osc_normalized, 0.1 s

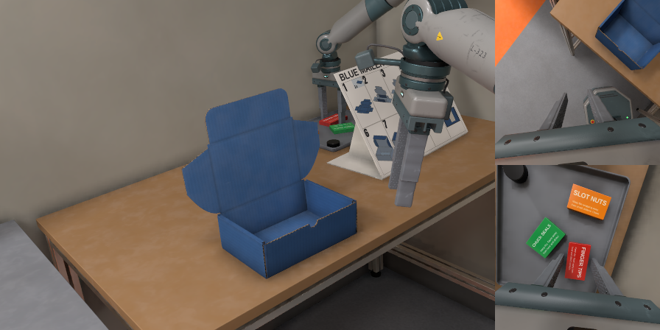R 444 -730 798, 0 0 -100, 71 -70 -1, 67. L 396 287 1014, 17 0 -98, 0 -100 0, 50. Base. Camera 532 1077 1402, 11 -92 -38, -99 -8 -10

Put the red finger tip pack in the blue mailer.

[0.002, 0.002, 0.003, 0.005, 0.000, 0.000, 0.42, 0.000, 0.000, 0.000, 0.000, 0.000, 0.000, 0.22, 0.000, 0.000, 0.000]
